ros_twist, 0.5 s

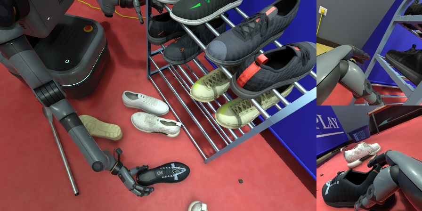R 654 -504 46, 83 33 -46, 44 -88 17, 88, tips 17 -6 124, 28 98 125, 6 99 125, -17 99 121. L 479 177 370, 78 -50 -37, -60 -77 -23, 96, tips 17 13 122, 29 -106 123, 6 -107 125, -18 -107 121. Camera 677 -582 935, -7 46 -89, 97 25 5

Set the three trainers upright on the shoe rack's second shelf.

right_twist: {linear: {x: -0.001, y: 0.001, z: -0.001}, angular: {x: 0.00, y: 0.00, z: 0.00}}
right_gripper: {position: 0.080}
right_thumb: {thumb_x: 0.000, thumb_y: 0.007, thumb_z: 0.000}
right_index: {index_x: 0.000, index_y: -0.008, index_z: 0.000}
right_middle: {middle_x: 0.000, middle_y: -0.010, middle_z: 0.000}
right_ring: {ring_x: 0.000, ring_y: -0.010, ring_z: 0.000}
left_twist: {linear: {x: 0.000, y: 0.000, z: -0.001}, angular: {x: 0.00, y: 0.00, z: 0.00}}
left_gripper: {position: 0.096}
left_thumb: {thumb_x: 0.000, thumb_y: 0.000, thumb_z: 0.000}
left_index: {index_x: 0.000, index_y: 0.000, index_z: 0.000}
left_middle: {middle_x: 0.000, middle_y: 0.000, middle_z: 0.000}
left_ring: {ring_x: 0.000, ring_y: 0.000, ring_z: 0.000}
